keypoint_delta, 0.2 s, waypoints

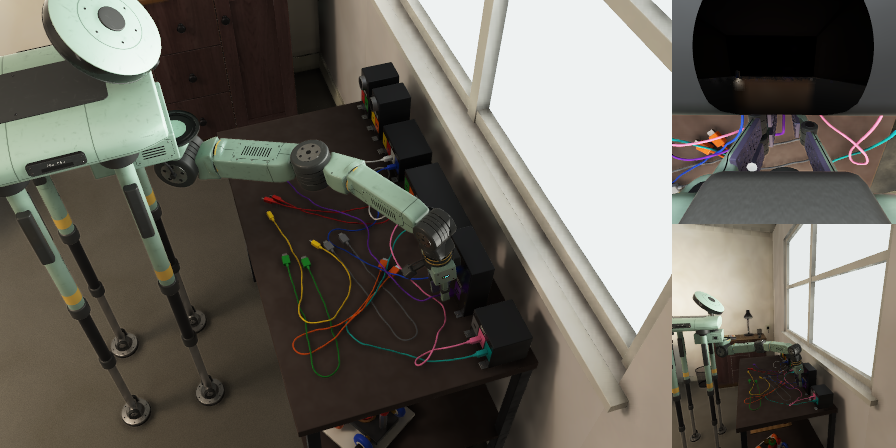R 214 1413 959, 16 99 4, 28 0 -96, 19. Base. Camera 1483, -2 77 64, 100 3 0

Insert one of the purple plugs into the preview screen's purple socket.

R505497501505500482495500517 B500500500
